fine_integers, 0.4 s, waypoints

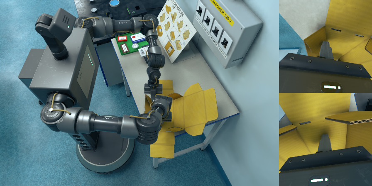R 509 -68 895, 0 7 -100, -100 -5 0, 0. L 451 61 923, 2 -42 -91, 100 3 1, 0. Base. Camera 484 -594 2121, -9 51 -86, 99 9 -5
50867,-6756,89523,-22378,21296,789,0,45113,6093,92317,19549,20024,-4225,0,0,0,0

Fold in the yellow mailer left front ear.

51145,-6715,87944,-22316,21228,917,2,44658,5423,91567,19496,20006,-4301,33,-2,0,7
